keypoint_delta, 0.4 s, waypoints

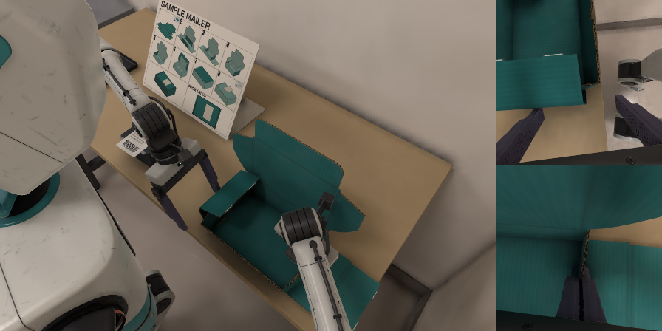R 145 773 337, 21 95 21, 70 0 -71, 2. L -121 726 447, 29 94 -20, -60 2 -80, 117. Base. Camera 790, 0 78 62, 100 0 0

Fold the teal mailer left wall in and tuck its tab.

R501514500501502495495502501 L551488452493519556431508545 B500500500
